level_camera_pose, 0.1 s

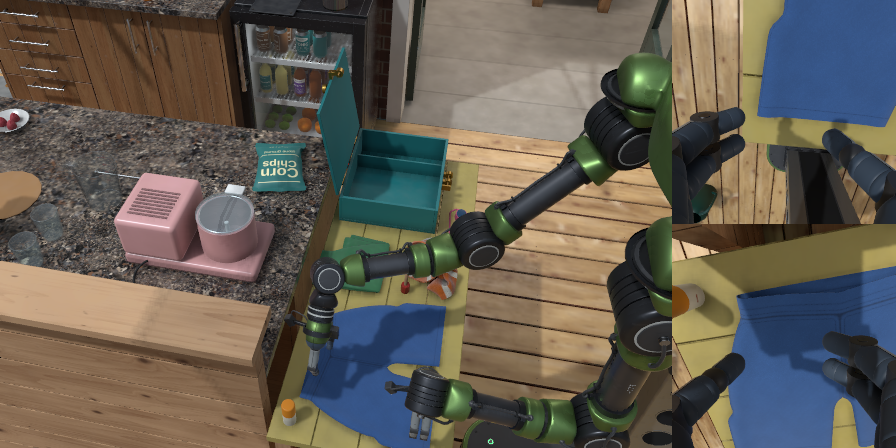R -46 1352 874, 0 100 0, 28 0 96, 60, tips 0 -39 145, 12 38 146, -12 38 146. L 180 1350 716, 0 100 0, 20 0 98, 60, tips 0 39 145, 12 -38 147, -12 -38 147. Base. Camera 1472, 0 72 70, 100 1 0
R489838468500600500528500596060t500500500i500500500m500500500 L545838429500600500520500598060t500500500i500500500m500500500 B500500500

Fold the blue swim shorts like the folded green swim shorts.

R489844468500600500528500596060 L545844429500600500520500598060t500501500i500499500m500499500
